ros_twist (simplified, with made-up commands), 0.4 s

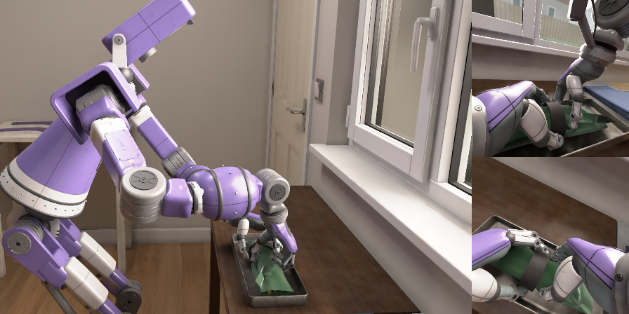R 484 -337 34, -45 17 -88, 89 0 -46, 46, tips 15 17 124, 23 77 126, 7 79 125, -10 40 66. L 478 -299 42, 12 -70 -70, -98 0 -17, 62, tips 15 -10 124, 21 -87 125, 4 -86 125, -13 -80 122. Base. Camera 271 -1420 584, 12 96 -25, 99 -11 3

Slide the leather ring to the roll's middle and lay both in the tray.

right_twist: {linear: {x: 0.000, y: -0.016, z: -0.001}, angular: {x: 0.00, y: 0.00, z: 0.00}}
right_gripper: {position: 0.047}
right_thumb: {thumb_x: 0.000, thumb_y: 0.000, thumb_z: 0.000}
right_index: {index_x: 0.000, index_y: 0.000, index_z: 0.000}
right_middle: {middle_x: 0.000, middle_y: 0.000, middle_z: 0.000}
right_ring: {ring_x: 0.000, ring_y: 0.000, ring_z: 0.000}
left_twist: {linear: {x: 0.000, y: 0.000, z: 0.000}, angular: {x: 0.00, y: 0.00, z: 0.00}}
left_gripper: {position: 0.047}
left_thumb: {thumb_x: 0.000, thumb_y: 0.000, thumb_z: 0.000}
left_index: {index_x: 0.000, index_y: 0.000, index_z: 0.000}
left_middle: {middle_x: 0.000, middle_y: 0.000, middle_z: 0.000}
left_ring: {ring_x: 0.000, ring_y: 0.000, ring_z: 0.000}
cmd_vel: {linear: {x: 0.000, y: 0.000}, angular: {z: 0.000}}
